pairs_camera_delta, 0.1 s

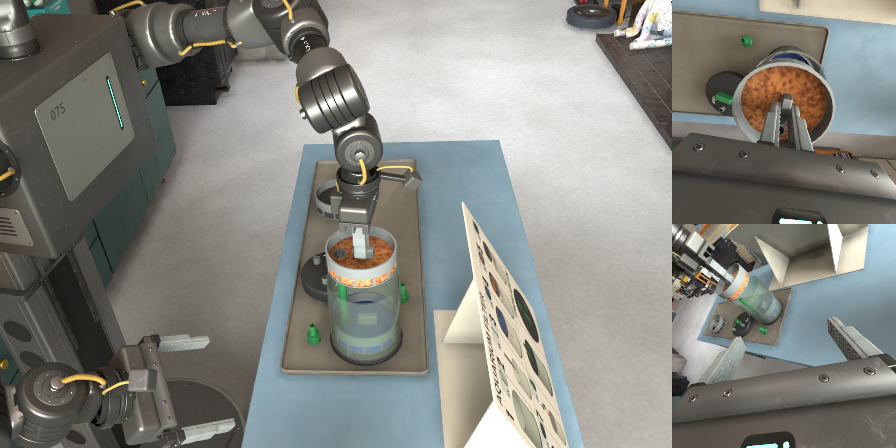R -167 211 836, 75 5 67, 37 80 -47, 110. L 43 40 1068, 6 79 61, -21 61 -77, 12. Camera 901, -6 -79 -60

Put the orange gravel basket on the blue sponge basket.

R: position x=+0 y=-1 z=+0 rotation rx=+0.1 ry=+0.1 rz=-0.1 | L: position x=+2 y=+10 z=-3 rotation rx=-0.8 ry=-5.5 rz=-4.7 grip=-11
